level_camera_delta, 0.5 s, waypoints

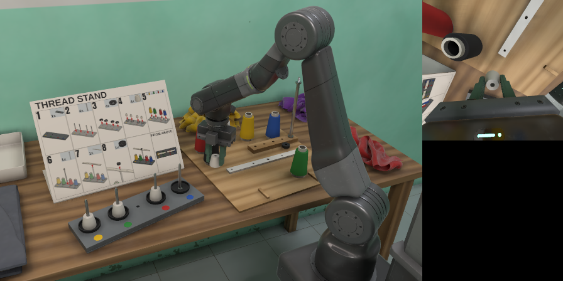R 35 703 1108, 0 100 0, 90 0 -43, 33. Base. Camera 777, 2 50 87, 100 -3 0

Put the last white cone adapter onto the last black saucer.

R399432418500491500496 B500500500
